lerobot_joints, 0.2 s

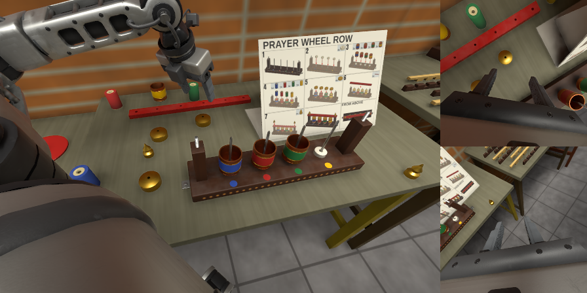R joints 89 93 -62 130 -95 71 32, 413 -339 1017, 70 11 -71, 15 -99 0, 43. L joints 91 83 -80 120 -98 84 44, 415 369 908, 35 4 -94, 12 -99 1, 69. Torso joints 297. Base. Head 38 47. Camera 103 50 1170, 54 43 -73, 62 -78 0
{"right_j1.pos": 88.9, "right_j2.pos": 93.1, "right_j3.pos": -62.0, "right_j4.pos": 130.4, "right_j5.pos": -95.1, "right_j6.pos": 71.3, "right_j7.pos": 31.7, "right_grip.pos": 40, "left_j1.pos": 90.5, "left_j2.pos": 83.4, "left_j3.pos": -79.5, "left_j4.pos": 119.9, "left_j5.pos": -98.5, "left_j6.pos": 84.3, "left_j7.pos": 43.6, "left_grip.pos": 62, "t1.pos": 296.6, "forward.pos": 0.0, "left.pos": 0.0, "turn_left.pos": 0.0, "pan.pos": 38.3, "tilt.pos": 46.5}

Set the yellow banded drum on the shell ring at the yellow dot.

{"right_j1.pos": 88.9, "right_j2.pos": 93.1, "right_j3.pos": -62.0, "right_j4.pos": 130.4, "right_j5.pos": -95.1, "right_j6.pos": 71.3, "right_j7.pos": 31.7, "right_grip.pos": 40, "left_j1.pos": 88.2, "left_j2.pos": 86.2, "left_j3.pos": -79.6, "left_j4.pos": 113.5, "left_j5.pos": -100.7, "left_j6.pos": 79.7, "left_j7.pos": 38.0, "left_grip.pos": 62, "t1.pos": 296.6, "forward.pos": 0.0, "left.pos": 0.0, "turn_left.pos": 0.0, "pan.pos": 38.3, "tilt.pos": 46.5}
